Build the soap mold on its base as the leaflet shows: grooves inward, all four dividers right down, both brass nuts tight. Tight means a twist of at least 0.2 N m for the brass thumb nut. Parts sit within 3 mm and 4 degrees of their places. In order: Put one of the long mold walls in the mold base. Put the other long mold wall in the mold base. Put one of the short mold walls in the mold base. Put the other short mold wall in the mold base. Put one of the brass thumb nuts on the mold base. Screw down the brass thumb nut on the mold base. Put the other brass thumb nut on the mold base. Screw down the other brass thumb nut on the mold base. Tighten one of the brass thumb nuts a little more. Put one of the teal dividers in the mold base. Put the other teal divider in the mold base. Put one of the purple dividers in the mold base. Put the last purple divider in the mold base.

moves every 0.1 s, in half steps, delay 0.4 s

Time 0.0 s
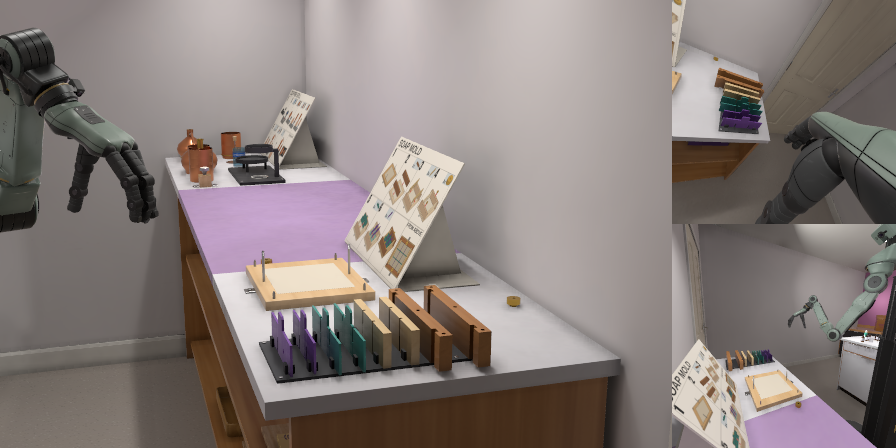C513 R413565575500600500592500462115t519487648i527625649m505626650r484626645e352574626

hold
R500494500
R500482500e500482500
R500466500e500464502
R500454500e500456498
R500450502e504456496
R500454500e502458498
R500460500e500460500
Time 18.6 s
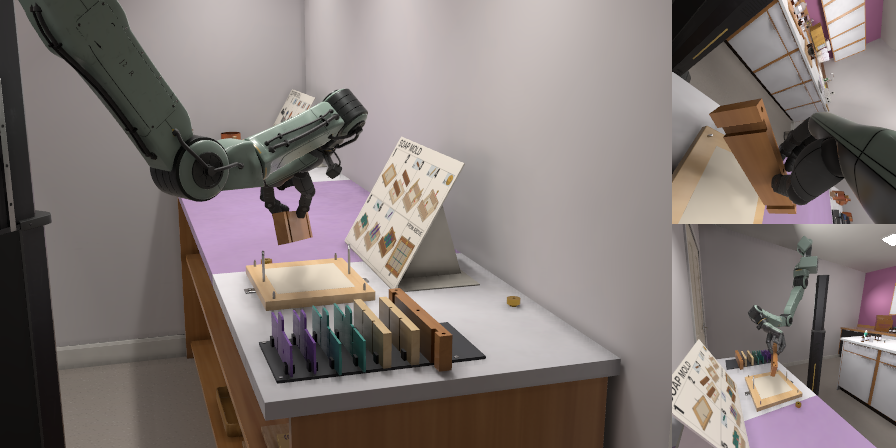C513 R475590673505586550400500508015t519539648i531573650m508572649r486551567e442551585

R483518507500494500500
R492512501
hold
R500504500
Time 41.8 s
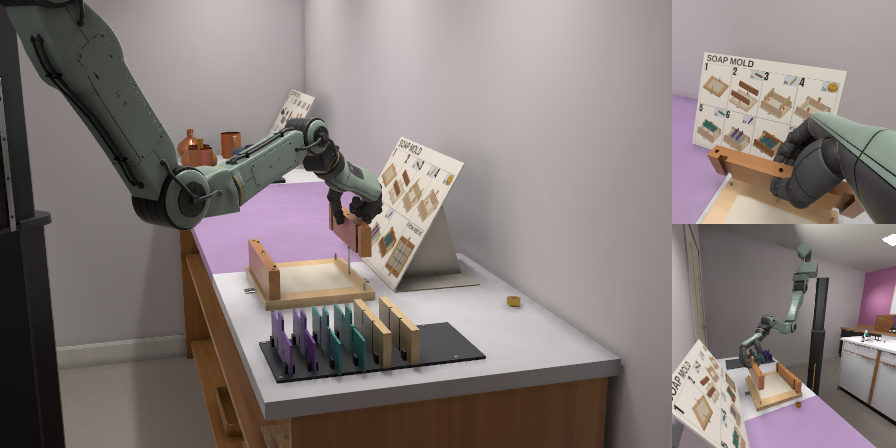C513 R508598693487587548598503521016t519534648i530569650m508570650r487552567e434563588

R498526500
R500530500
R500530498
R500528498
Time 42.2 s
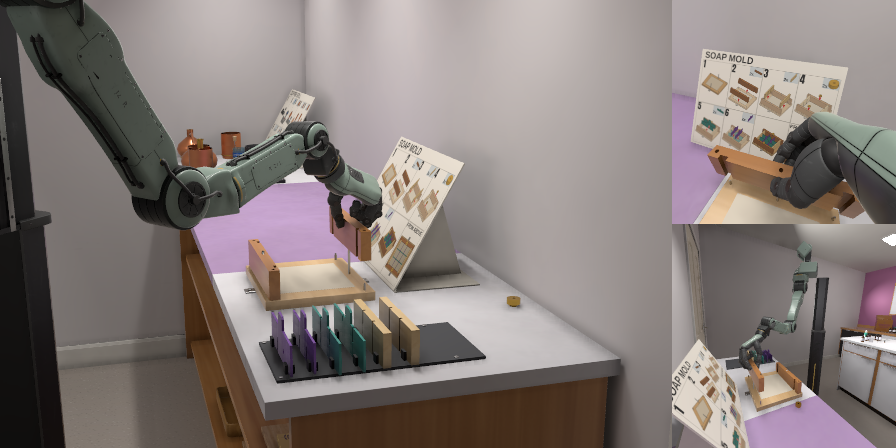C513 R508600693487587548598503521016t519534648i530569650m508570650r487552567e434563588

R500522498
R500514498
R500508500
hold
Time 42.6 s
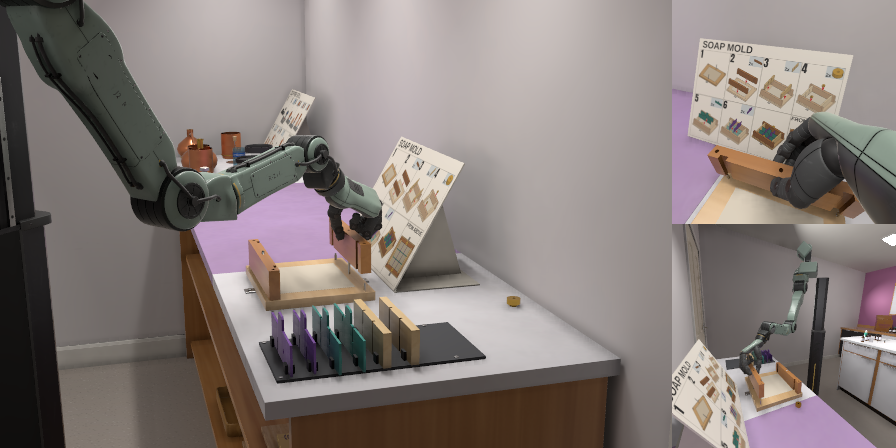C513 R508607693487587548598503521016t519534648i530569650m508570650r487552567e433564587

hold
R500498498
hold
R498498498500500502500
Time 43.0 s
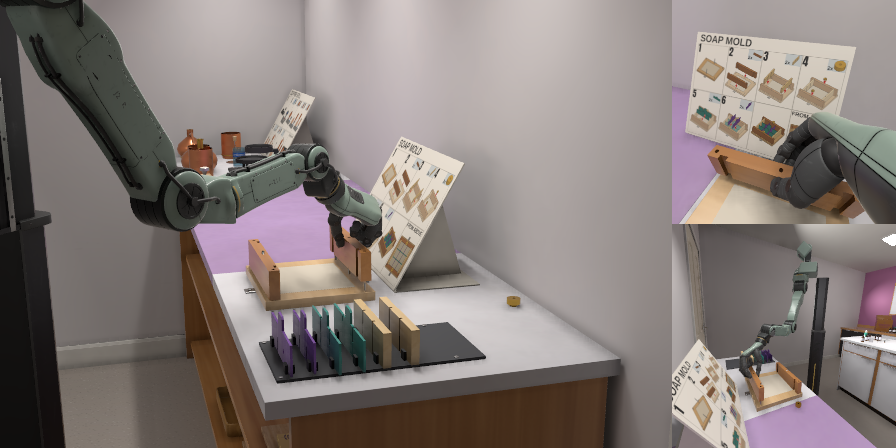C513 R508610693487587548598503521016t519534648i530569650m508570650r487552567e433564587

R498498500
hold
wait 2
R502498500
R502500500
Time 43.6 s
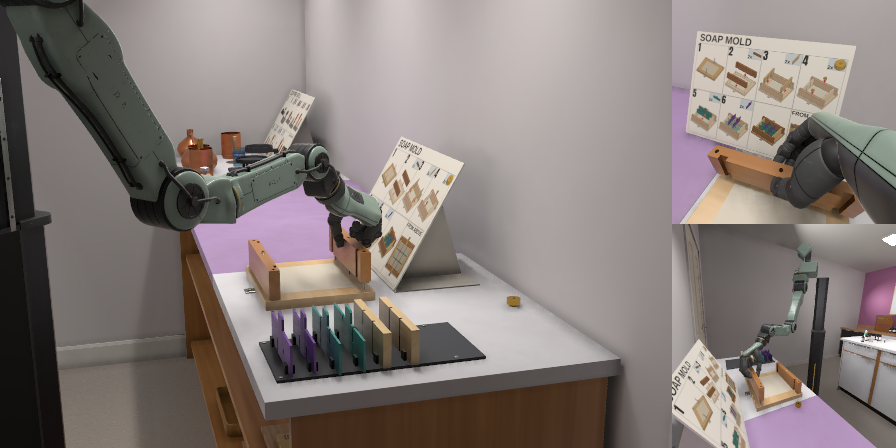C513 R507610693486587548598504521016t519534648i530569650m508570650r487552567e433564587

R500504500
R500506498
R500508498
R500510498
R500510500
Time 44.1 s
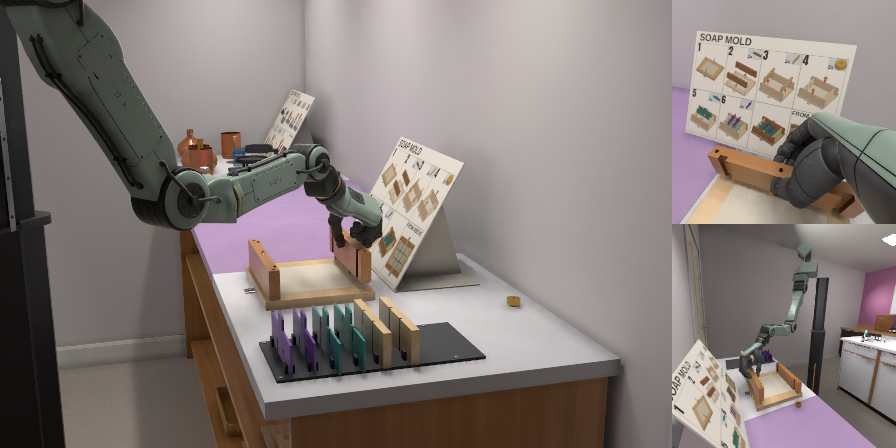C513 R508611693486587548598504521016t519534648i530569650m508570650r487552567e434564587

R500508500
R500508500
R500510498
R500508498t502522493i499490496m499489495
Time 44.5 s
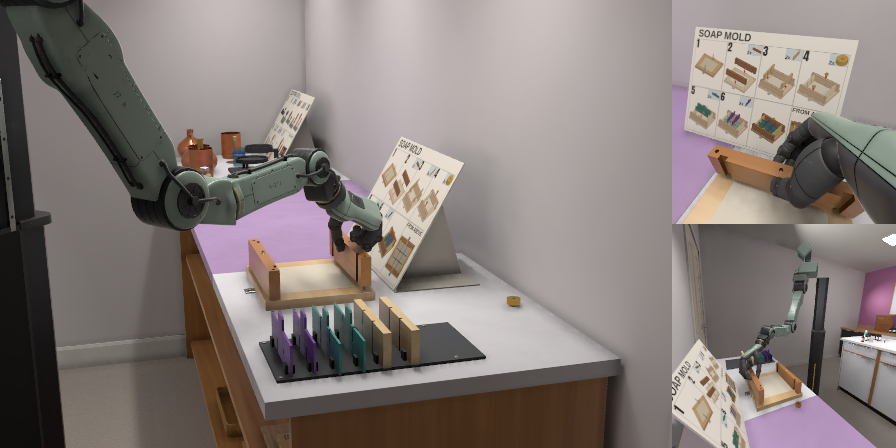C513 R508613693486587548598504521016t519534648i530569650m508570650r487552567e434564587

R500504498
hold
hold
R500500500t501516496i498493498m500492497
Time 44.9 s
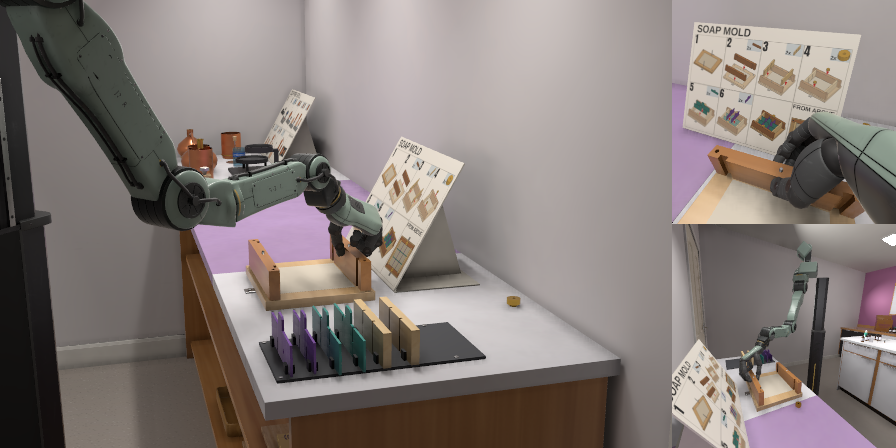C513 R508616693486587548598504521016t519534648i530569650m508570650r487552567e434564587

R500498500t500505499i499498499m500498499
Rt500499500i500501500m500501500
hold
Ri500501500m500501500
R498496500t500499500i500501500
R498480500t500497500i500503500m500503500
R500460496500502498500t500493500i500509500m500510500r500498504
R504442474501504490500t501496500i500509500r500497507
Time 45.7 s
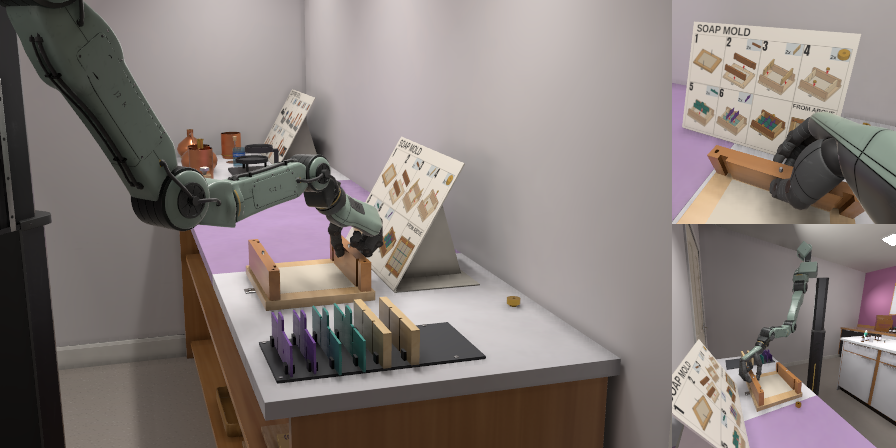C513 R508616693486587548598504521020t519532649i531571650m508572650r487552567e434564587

R506434447502504480500t501504500i500502500m500501500r500498509
R508444417499506464500t500507500r500499507
R510458393494510450500t500507500r500500505
R511470383484512445500r500500503
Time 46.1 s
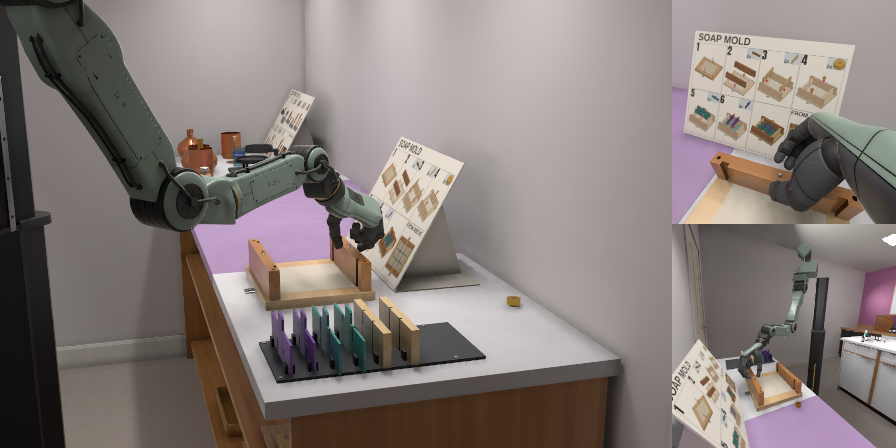C513 R508609692488587548598502520031t519527649i531577650m508579650r487550569e433564587

R515480382470514448500r500500502
R517490386459514457500
R519496388449514466500
R521502388442514478500
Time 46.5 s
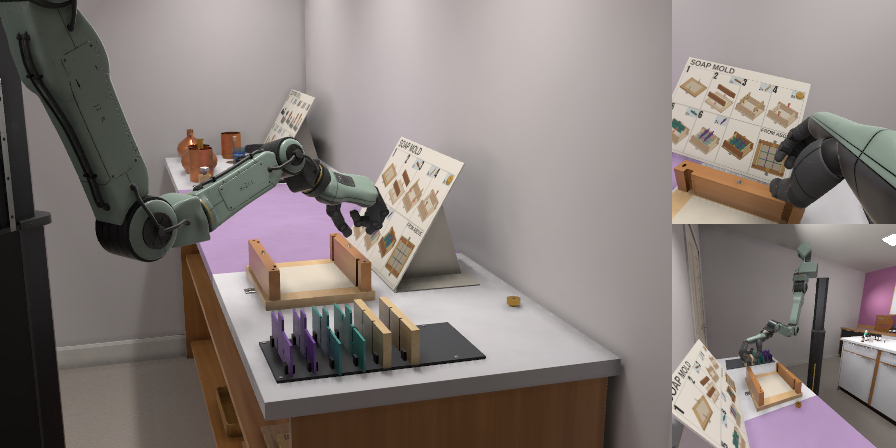C513 R511598672518587546595473515024t519534649i531577650m508577650r487549578e423572573

R523506388439514493500
R525510388440514507500
R527516390441514519500
R530524393448512532500
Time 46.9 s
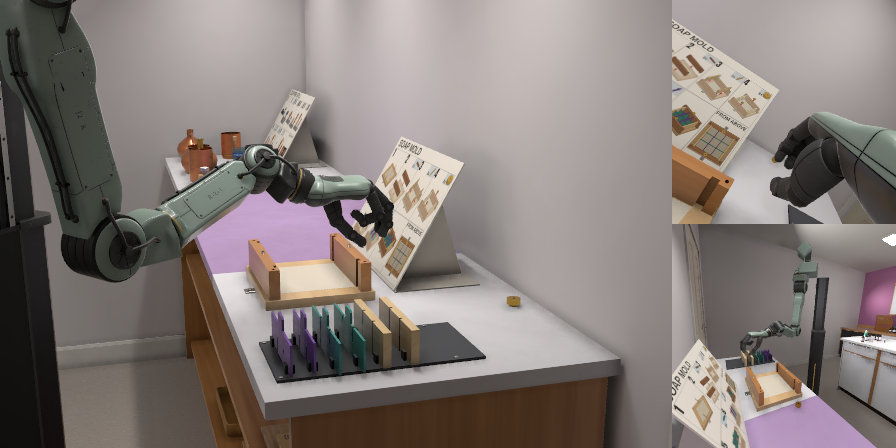C513 R516595645547587513585451519023t519535649i531577650m508577650r487548579e413577561

R530532397457512541500
R525538412469512539500
R519540430482508529500
R511536457491504517500
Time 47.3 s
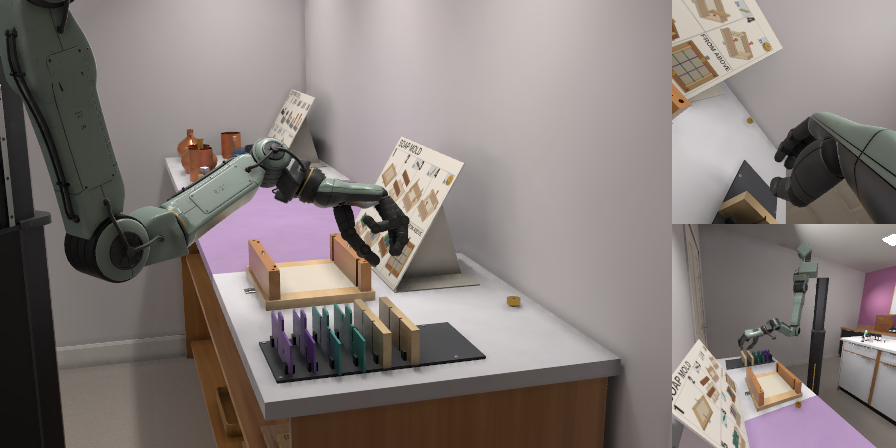C513 R521598619539587471591469529023t519535649i531577650m508577650r487548579e415576561

R504528478496502506500
R501516492
hold
hold
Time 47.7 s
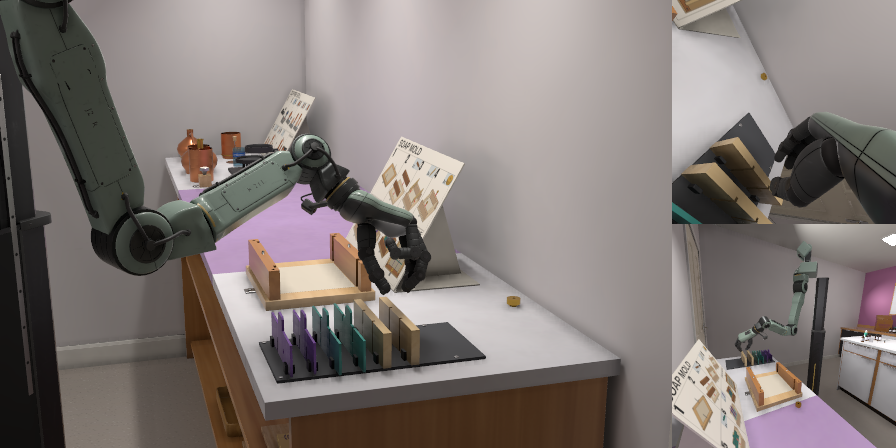C513 R525606601514587453597498526023t519535649i531577650m508577650r487548579e423574564

hold
R500500500
hold
hold
R500512500
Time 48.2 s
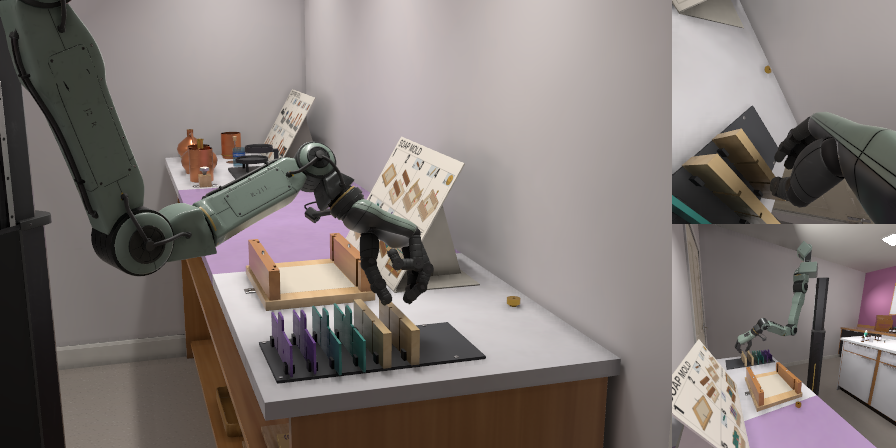C513 R526609599513587452597499525023t519535649i531577650m508577650r487548579e423574563

R500524500
R500532500
R500534500
R500530500
R502522500500500500500t500501500i499498500m500498500
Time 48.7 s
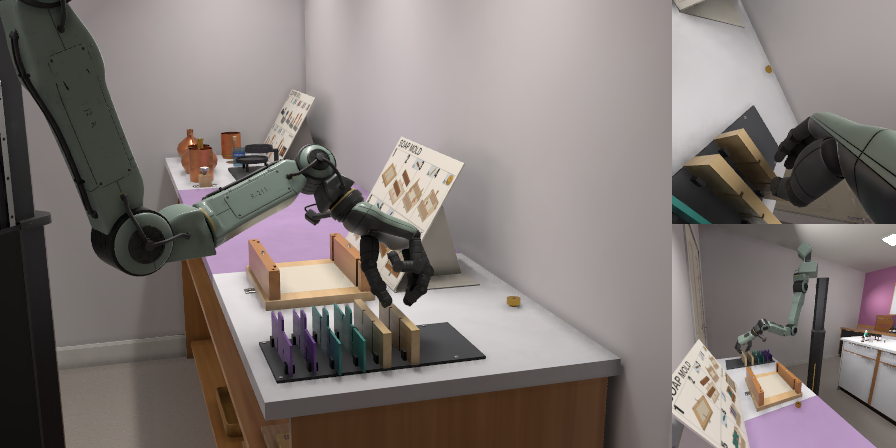C513 R526611599513587452597499525023t519535649i531577650m508577650r487548579e423574563

R502514500t500505500i499495500m500495500
R502506500i500495500m500495500
R500502500t500505500i500495500m500495500
R496500500t500504500i500495500m500495500
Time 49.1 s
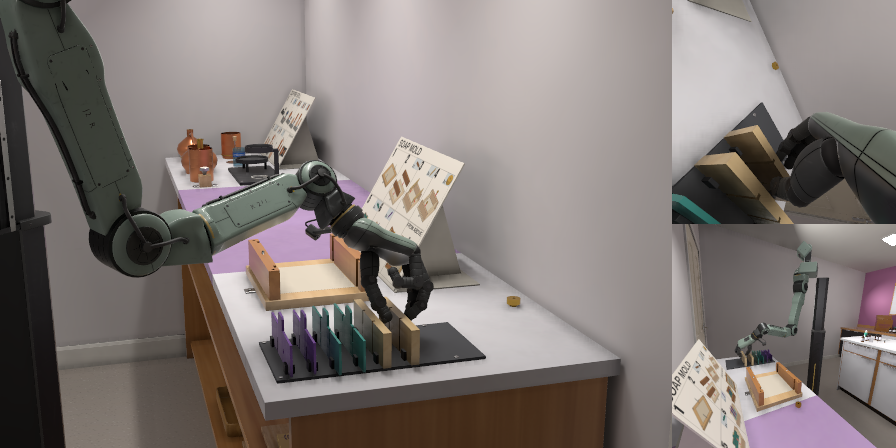C513 R526618599513587452597500525023t519535649i531577650m508577650r487548579e423575563

Rt500499500i500495500m500495500
Rt500504499i500498499m500498499
Rt501514496i499495498m499496497r500500498
Rt502523492i498492496m499493495r500500496
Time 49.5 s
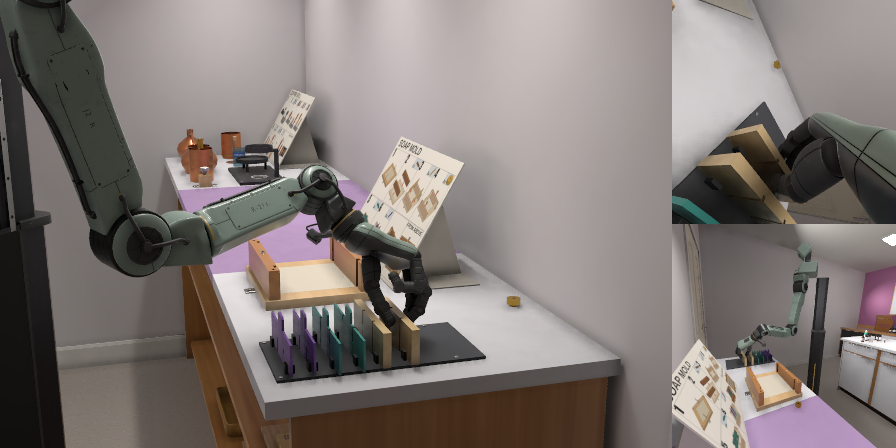C513 R526619599513587452597500525012t519540649i531571650m508571650r487548579e423575563

R500496498t502523491i498490496m499491495
R500478498t503522492i498488496m500489495r500500496
R498460504r500500497
R490448525500496500500r500500497
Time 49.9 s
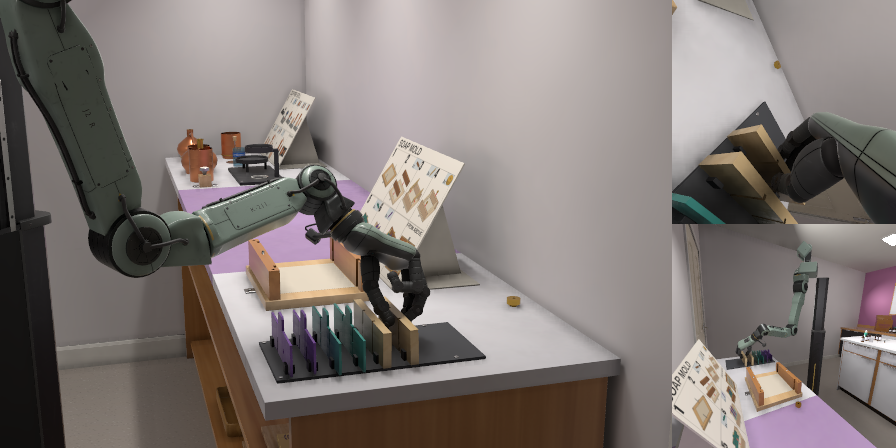C513 R526619599513587452597500525010t519541649i531570650m508570650r487549578e422575563

R480446548500488500500r500501497
R466452575500476500500
R454460598498462502500r500501497
R448468606498454502500
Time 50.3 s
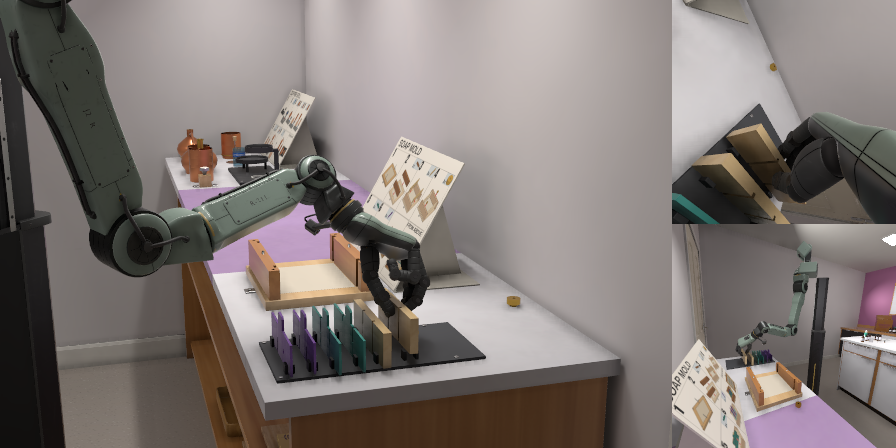C513 R525614600513587452597500525008t520542648i531569650m509570649r487549573e423575563

R448472608500450500500r500501497
R450476608502450500500
R450480608502452502500
R448482608500450502500
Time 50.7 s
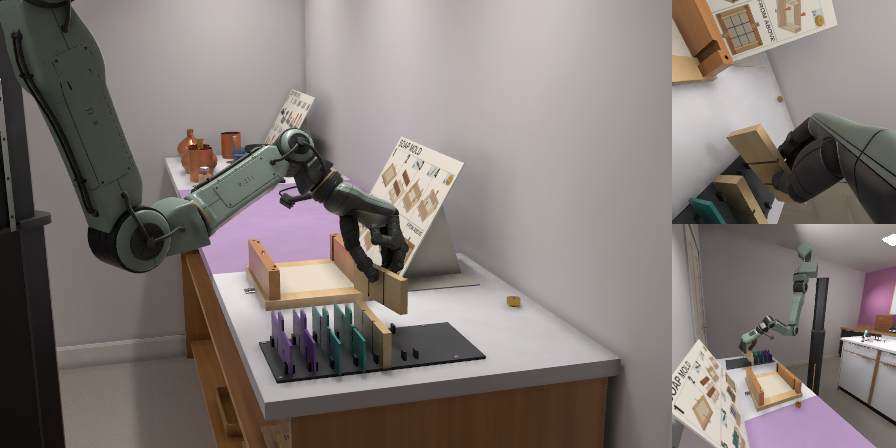C513 R517603618523586455588500547008t520542648i531569650m509570649r487550570e422574566

R449482610502450502500
R451486610502450502500
R451486610502450500500
R450490608502450500500
